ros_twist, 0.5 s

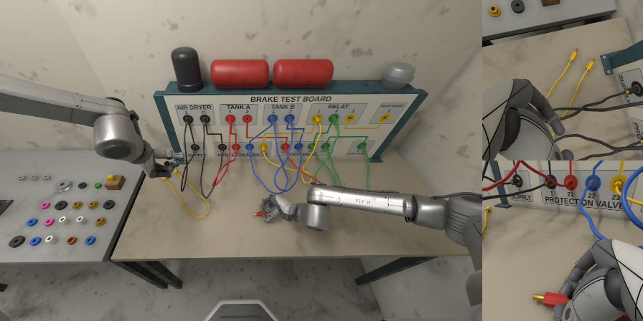R 484 -89 3, -9 58 -81, 99 14 0, 0, tips 18 39 121, 19 63 123, 7 47 75, -11 44 67. L 554 200 241, 44 -70 -56, 0 -62 78, 10, tips 17 -32 122, 18 -70 124, 7 -47 80, -11 -43 71. Base. Head -1 47. Camera 135 -1 702, 68 -1 -73, -1 -100 0

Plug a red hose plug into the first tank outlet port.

right_twist: {linear: {x: 0.001, y: -0.001, z: 0.077}, angular: {x: 0.00, y: 0.00, z: 0.00}}
right_gripper: {position: 0.000}
right_thumb: {thumb_x: -0.003, thumb_y: -0.022, thumb_z: 0.012}
right_index: {index_x: -0.005, index_y: 0.020, index_z: 0.015}
right_middle: {middle_x: 0.000, middle_y: 0.000, middle_z: -0.010}
right_ring: {ring_x: 0.000, ring_y: 0.003, ring_z: -0.010}
left_twist: {linear: {x: 0.000, y: 0.000, z: 0.000}, angular: {x: 0.00, y: 0.00, z: 0.00}}
left_gripper: {position: 0.010}
left_thumb: {thumb_x: 0.000, thumb_y: 0.000, thumb_z: 0.000}
left_index: {index_x: 0.000, index_y: 0.000, index_z: 0.000}
left_middle: {middle_x: 0.000, middle_y: 0.000, middle_z: 0.000}
left_ring: {ring_x: 0.000, ring_y: 0.000, ring_z: 0.000}
cmd_vel: {linear: {x: 0.000, y: 0.000}, angular: {z: 0.000}}
head: {pan: 0.00, tilt: 0.00}
